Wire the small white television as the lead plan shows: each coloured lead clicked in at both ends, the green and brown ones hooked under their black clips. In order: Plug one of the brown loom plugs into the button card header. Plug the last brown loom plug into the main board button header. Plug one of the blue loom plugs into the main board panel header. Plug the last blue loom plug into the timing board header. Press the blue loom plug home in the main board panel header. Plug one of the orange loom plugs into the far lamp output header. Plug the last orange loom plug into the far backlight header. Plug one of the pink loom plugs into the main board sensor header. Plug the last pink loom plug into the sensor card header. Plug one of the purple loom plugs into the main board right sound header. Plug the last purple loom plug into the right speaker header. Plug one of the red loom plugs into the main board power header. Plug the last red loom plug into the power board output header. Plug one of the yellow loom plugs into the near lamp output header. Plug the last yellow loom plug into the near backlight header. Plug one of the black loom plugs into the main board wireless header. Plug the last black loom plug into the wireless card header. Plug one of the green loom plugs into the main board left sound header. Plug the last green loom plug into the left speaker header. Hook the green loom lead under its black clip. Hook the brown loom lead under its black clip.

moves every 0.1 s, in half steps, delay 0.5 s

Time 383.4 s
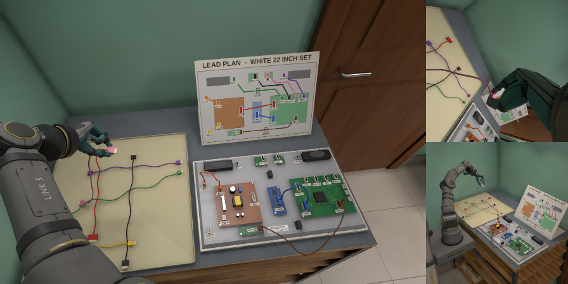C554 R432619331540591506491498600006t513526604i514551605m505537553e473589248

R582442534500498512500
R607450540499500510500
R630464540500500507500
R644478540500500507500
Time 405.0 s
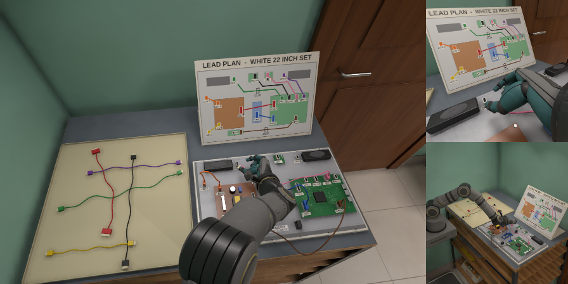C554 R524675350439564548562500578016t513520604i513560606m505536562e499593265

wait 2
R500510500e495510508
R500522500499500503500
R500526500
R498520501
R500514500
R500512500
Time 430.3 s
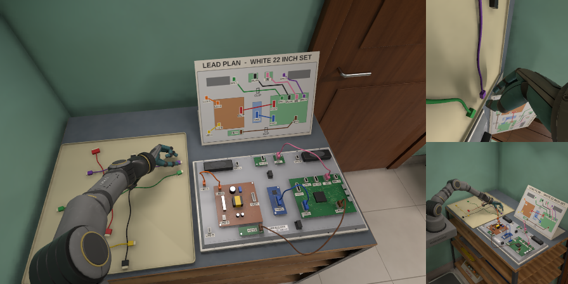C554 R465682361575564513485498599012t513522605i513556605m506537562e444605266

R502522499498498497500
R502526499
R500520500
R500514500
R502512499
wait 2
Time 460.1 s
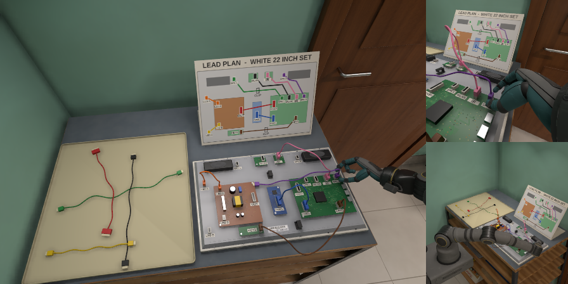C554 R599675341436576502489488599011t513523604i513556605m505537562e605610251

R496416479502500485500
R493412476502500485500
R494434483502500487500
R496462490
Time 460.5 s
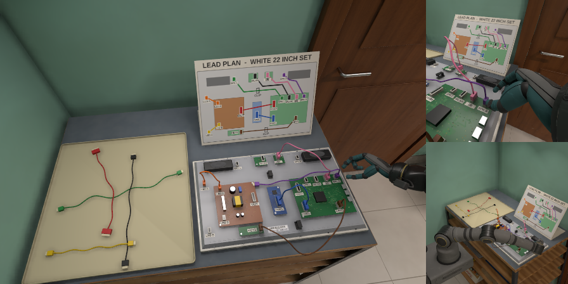C554 R602668341436577502489488599011t513523604i513556605m505537562e605608250

R498486497
hold
hold
hold
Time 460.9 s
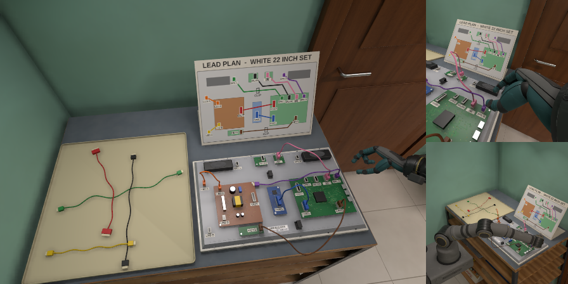C554 R603654337442581503488488599011t513523604i513556605m505537562e602593244

R500500500
hold
hold
R481466500498500504500
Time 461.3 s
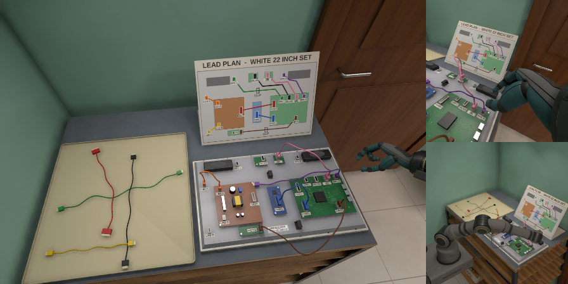C554 R602651336444583503488488599011t513523604i513556605m505537562e602591243

R461438501497502507500
R429434499495502510500
R405454498492504514500
R384478498491504515500
R372492499491504515500
R370498498492504514500
R369500496493504516500
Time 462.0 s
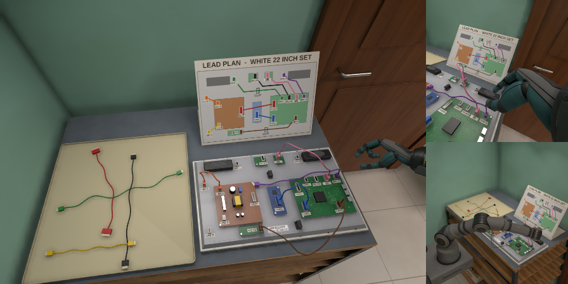C554 R597644336441581502489489599011t513523604i513556605m505537562e599587242

R369502496493504516500
R369502496492504514500
R370502498492504514500
R374508498493502511500
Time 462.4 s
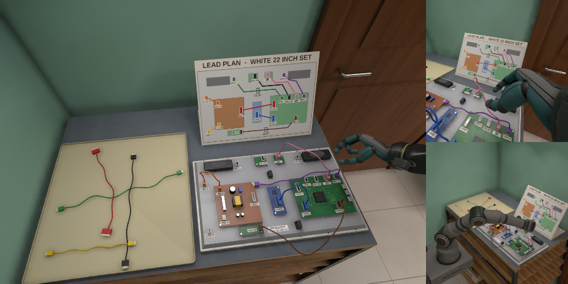C554 R577641336435576500492493599011t513523604i513556605m505537562e593580240

R396534498495502510500
R419562498495502508500
R445592499
R460612499498502504500
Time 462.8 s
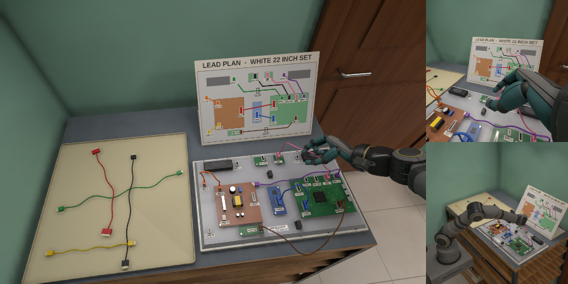C554 R558641336429570499495496600011t513523604i513556605m505537562e590577240

R471620499
R478618499
R486600499
R493580500
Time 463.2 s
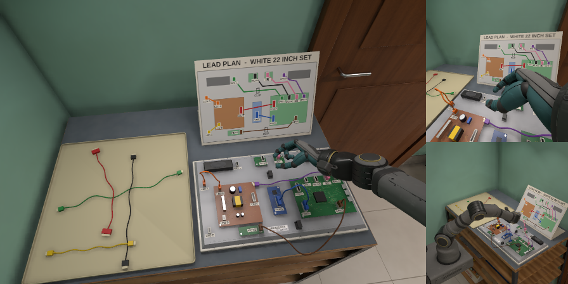C554 R540649336425566498496499600011t513523604i513556605m505537562e588580245

R497548499
R500524500
hold
hold
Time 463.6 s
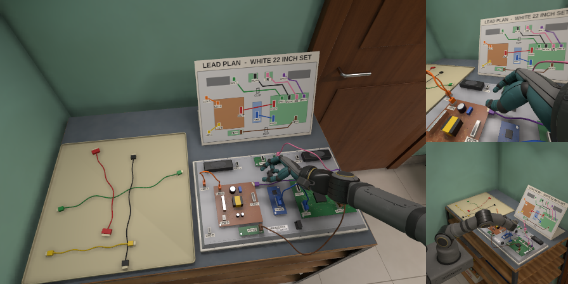C554 R536666336424565497497500600011t513523604i513556605m505537562e593590250

hold
hold
hold
hold
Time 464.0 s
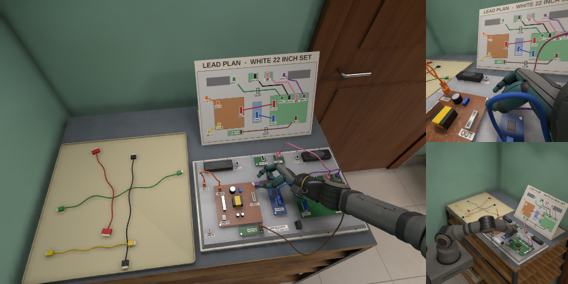C554 R535675336424565498497500600011t513523604i513556605m505537562e596598253

R498510501497498502500
R498520501
R499524503497498502500
R499520503
R501514502
R500512500
R500508500
hold
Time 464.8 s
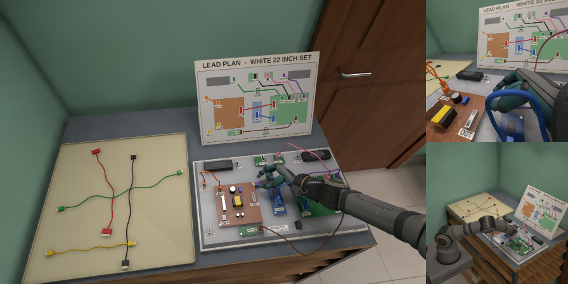C554 R535677336424565496496501600011t513523604i513556605m505537562e595600254

hold
hold
Rt500502500i500498500
Rt500504500i500495500
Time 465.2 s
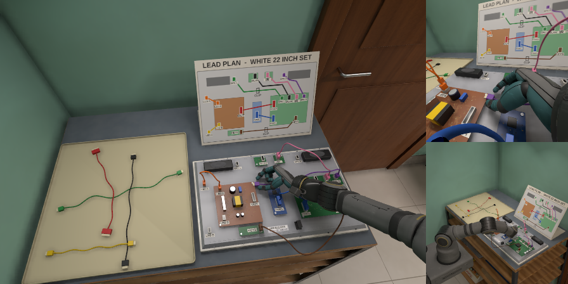C554 R535679336424564496496502600011t513523604i513556605m505537562e595602255

Rt500504500
Rt499504500i500495500
Rt499504500i500495500
Rt500504500i501495500
Rt500501499i500498499
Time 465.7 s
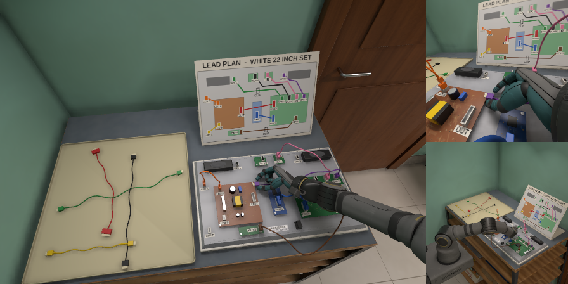C554 R535680336424564496496502600010t513523604i513556605m505537562e596602255

Rt501505499i501494498m500500499
Rt501509497i501491496m500500497
Rt502511497i502490497
Rt501511496i502490496m500500497
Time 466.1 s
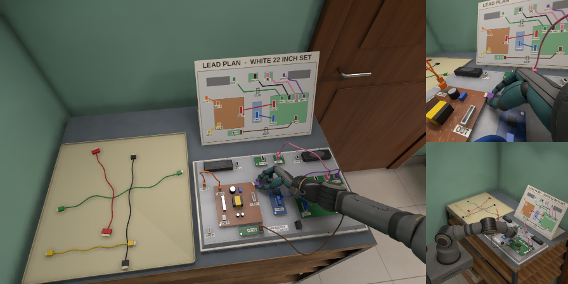C554 R535680336424564496496502600004t512527605i513551606m505537562e596602255

Ri502490497m500500497
hold
Rt501510497m500500497
hold
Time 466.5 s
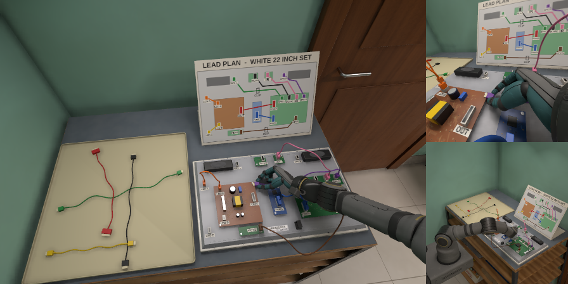C554 R535680336424564496496502600002t513528604i513549605m505537560e596602255

hold
R500490500i501489496m500500498
R500480500
R500464500
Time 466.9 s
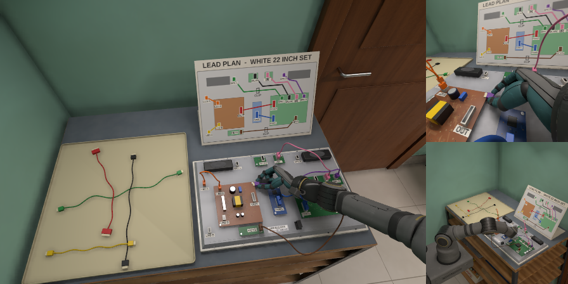C554 R535680336424564496496502600002t513529604i514549605m505537558e596602255

R500456500m500501498
R500464500
hold
hold
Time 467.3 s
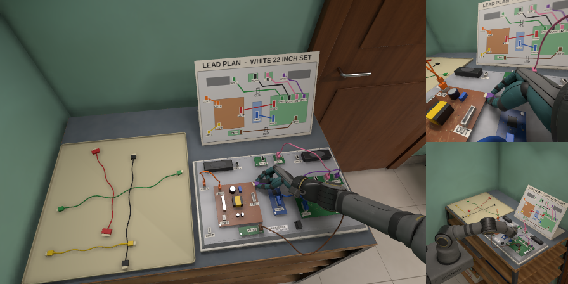C554 R535679336424564496496502600002t513528604i514549605m505537555e596602255

hold
hold
hold
hold
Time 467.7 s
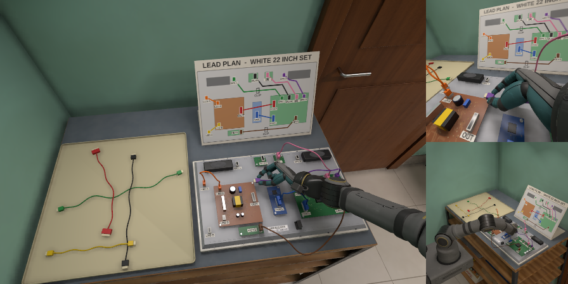C554 R535673336424564496496501600003t513528604i513549605m505538553e594597254

hold
R510466496502500487500t502512497i502488496
R517436494503500475500t502512496
R523412491503498463500
R524412493504498457500i502488495
R523418495505498455500
R524422497507500454500
R525426499506500452500
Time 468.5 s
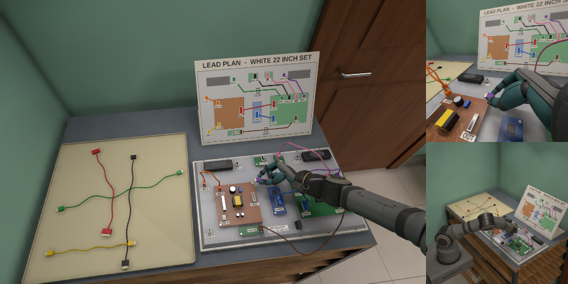C554 R536669336427568496496501600002t513528604i513549605m505538553e592591252

R525426499506500452500
R523428500506500452500
R526430500506500452500
R532438506506500452500
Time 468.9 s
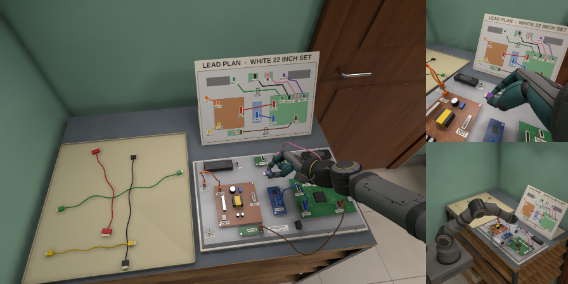C554 R540656335446584498495500600002t513528604i513549605m505538553e578575245

R540450515506498452500
R548464525506500452500
R555474532506500452500
R560482536506500452500
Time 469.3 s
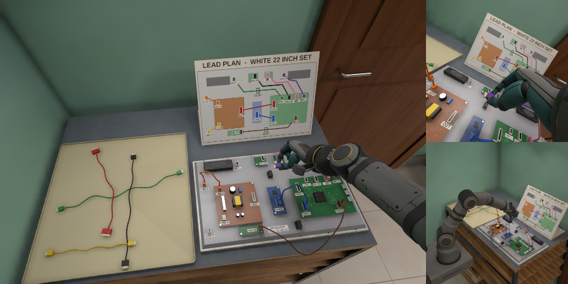C554 R545646335468595500495498600002t513528604i513549605m505538553e568569239

R561484538506498452500
R562486537506498452500
R561488538506498452500
R560496548506500452500
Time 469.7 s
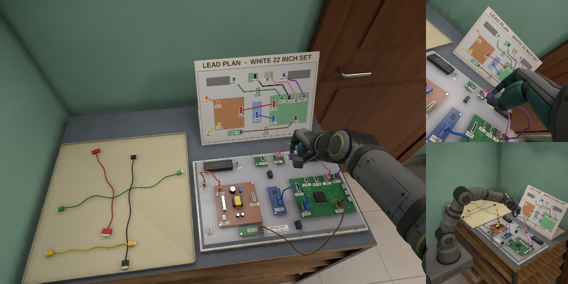C554 R553638338498600503494497600002t513528604i513549605m505538553e559566236

R558508560506500452500
R559522577507500451500
R556534588508498453500
R549546587508498455500
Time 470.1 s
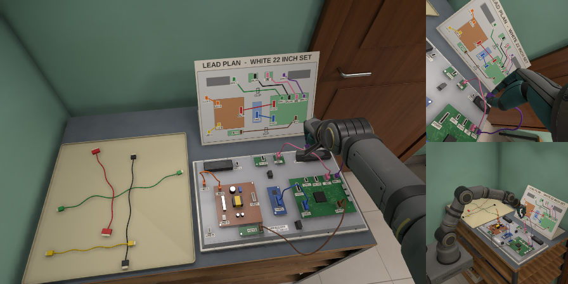C554 R563635343521598505492496600002t513528604i513549605m505538553e556568239

R538558577505498462500
R519578554503500475500
R500592531503500486500
R485600509
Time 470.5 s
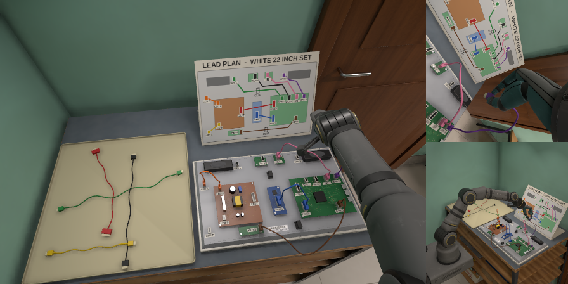C554 R575637355550586508491496599002t513528604i513549605m505538553e550577249

R476596499
R469582488
R466568483
R465556481
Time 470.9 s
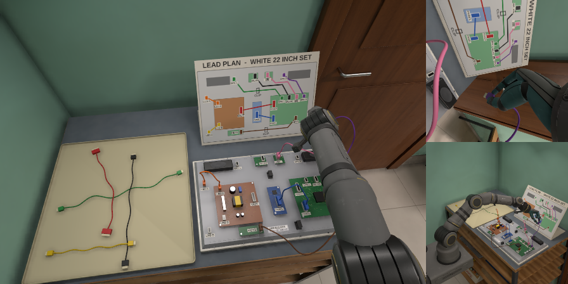C554 R580646365563577510490496599002t513528604i513549605m505538553e548588258

R467552480
R472546485
R478542488
R486536492
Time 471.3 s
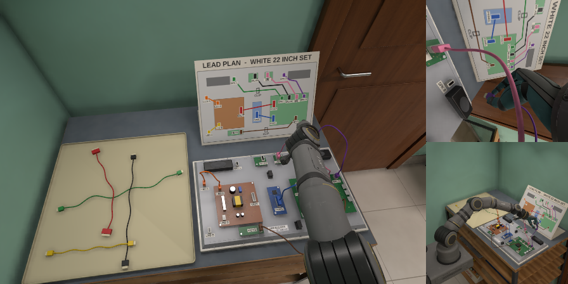C554 R576661365564576511490495599002t513528604i513549605m505538553e542597261

R492530495
R496520498
hold
hold
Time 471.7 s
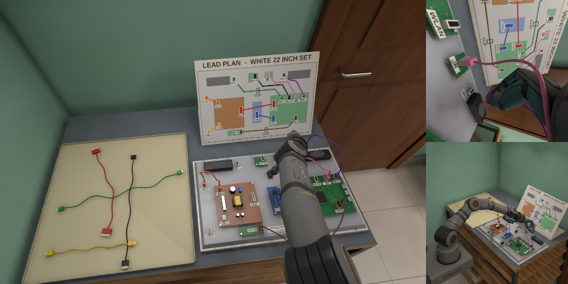C554 R570670362564576511489495599002t513528604i513549605m505538553e536601261

hold
hold
hold
hold
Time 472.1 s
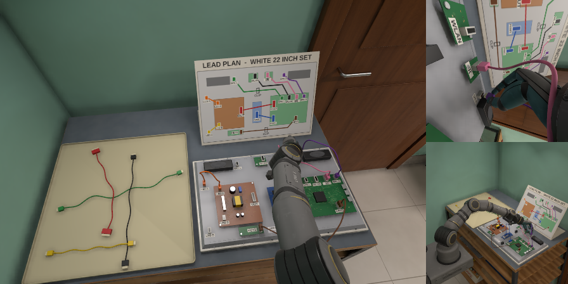C554 R569675361564576511490495599002t513528604i513549605m505538553e533604261

hold
hold
R503498501
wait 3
R502500499498496501500
R502502496498492501500t500512496
R503504498
R503506498
R502508499501500502500
R502508499
R500506500503502501500
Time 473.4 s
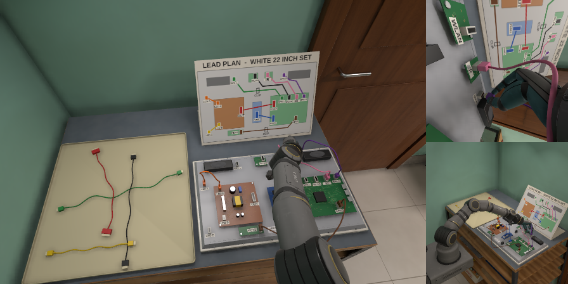C554 R569675361564576511489495599002t513528604i513549605m505538553e533604261

R502506499503502501500
hold
hold
hold
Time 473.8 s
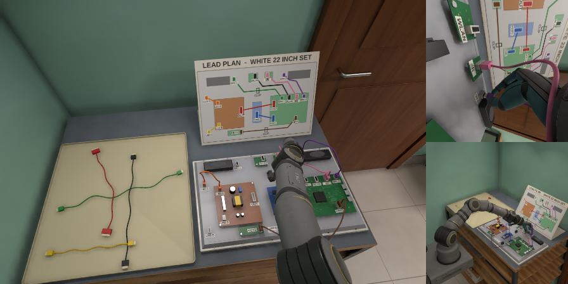C554 R569676361563576512486495599002t513528604i513549605m505538553e534604261

Rt503515495i503485494
R502506499503500501500t504522491i504478490
R503508498503502501500t504524490i504477489
R503508498506502501500i504476488
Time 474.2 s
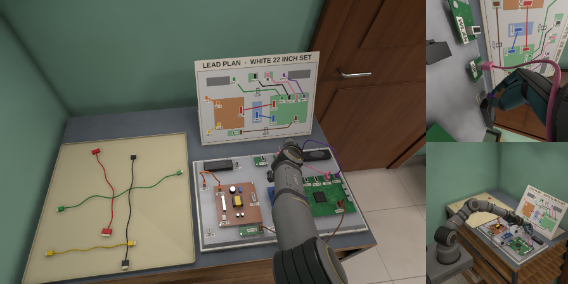C554 R569676361563576513487494599002t512529604i513549605m505538553e533604261

R504508500t505523490
hold
hold
hold
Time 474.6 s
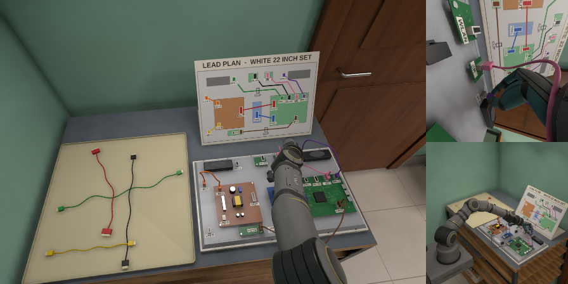C554 R569676361563576513487493599002t512529604i514549605m505538553e532604261

hold
hold
hold
R502508499502506496500
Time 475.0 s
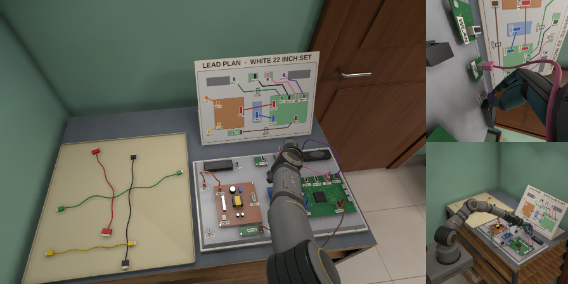C554 R569677361563576515488491599001t511530604i513549605m505538553e531606260

R502508499506512494500
R502510499507512496500t507523490
R502512499506508499500
R503512498504504500500
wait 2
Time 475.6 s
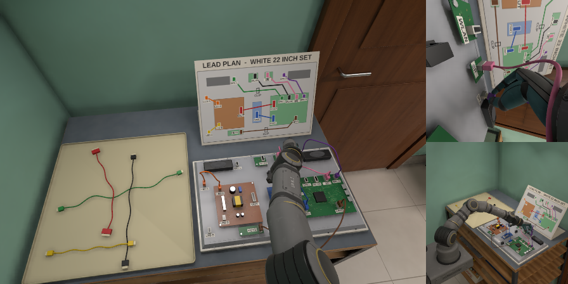C554 R569677361564575514490489599001t511530604i513549605m505538553e529607260

hold
hold
hold
hold
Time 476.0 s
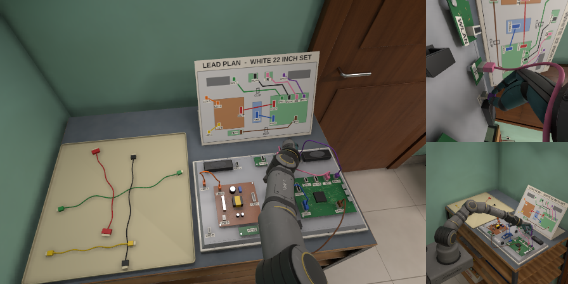C554 R569677361566574515494486599001t511530604i513549605m505538553e527610259

Rt509526487i506474486
Rt509527487i506473486
R504512500501502502500
R504516500504504502500
R503518498506504501500
R506520499506504501500
R506520499
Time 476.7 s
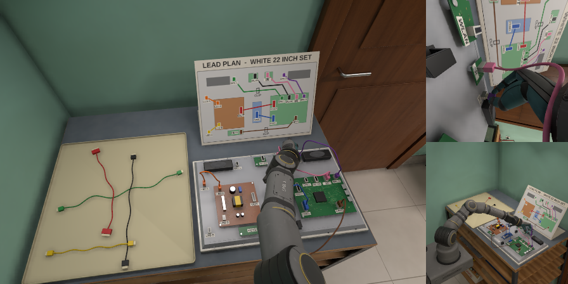C554 R569677361566574515494486599001t511530604i513549605m505538553e527610259

R506518499503502501500
hold
hold
R509514499498502501500
